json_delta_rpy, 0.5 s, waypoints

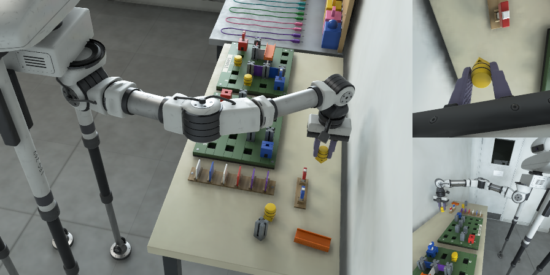R 889 88 892, 1 0 -100, -100 -3 -1, 28. Base. Camera 760 -872 1807, -16 71 -69, 98 22 0

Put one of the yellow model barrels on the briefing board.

{"arm": {"position": {"x": -97.8, "y": 36.7, "z": 46.4}, "rotation": {"roll": -0.3, "pitch": 0.6, "yaw": 12.8}, "grip": 0.00}, "base": {"forward": 0.5, "left": 0.3, "turn_left": 0.0}}
